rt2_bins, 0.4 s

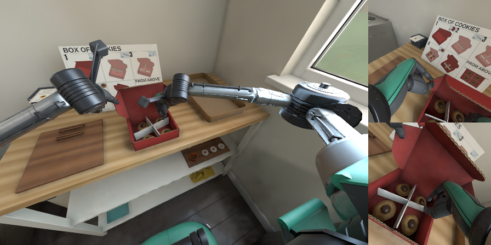R 550 -91 74, 9 2 -100, 97 21 10, 6, tips 15 32 125, 15 63 126, 7 44 74, -10 40 66, -21 39 60. L 561 71 167, 52 -41 -75, -60 -80 2, 0, tips 15 -39 124, 17 -51 125, 7 -45 63, -10 -43 56, -22 -42 51. Base. Camera 144 -30 431, 65 -27 -70, -34 -94 5

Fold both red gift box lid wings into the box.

0 117 103 162 164 130 99 209 128 121 128 128 133 128 128 128 128 128 128 128 128 128 128 128 128 128 128 128 128 255 128 128 128 128 128 128 128 128 128 128 128 128 128 128 128 128 128 128
